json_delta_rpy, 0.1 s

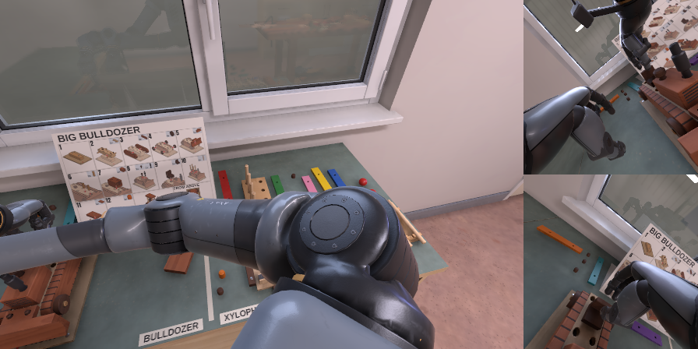R 729 -70 140, 6 -1 -100, 70 -71 5, 22, tips 17 28 123, 25 66 124, 6 65 124, -13 41 62. L 742 123 126, 24 -24 -94, -68 65 -34, 35, tips 17 -11 123, 27 -81 125, 6 -44 75, -13 -41 67. Base. Head -58 42. Camera 95 -71 637, 39 -63 -67, -85 -53 0

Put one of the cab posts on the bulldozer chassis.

{"right": {"position": {"x": -2.0, "y": -3.1, "z": 7.4}, "rotation": {"roll": 0.0, "pitch": 0.0, "yaw": 0.8}, "middle": {"middle_x": 0.0, "middle_y": 1.4, "middle_z": 0.0}}, "left": {"grip": 0.37}}
